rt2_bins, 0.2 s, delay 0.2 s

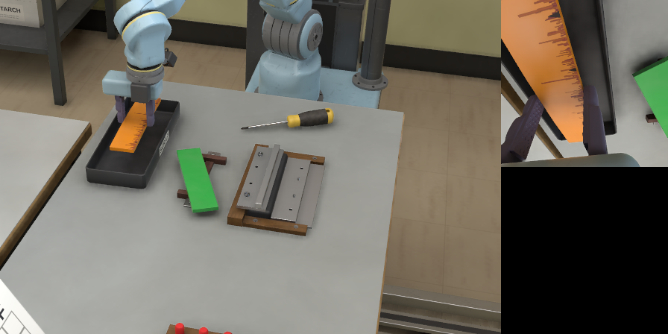R 517 -199 68, 0 0 -100, -4 100 0, 45. Camera 1795 258 903, -80 -16 -57, -21 98 3

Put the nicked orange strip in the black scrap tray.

0 128 128 115 128 128 128 117
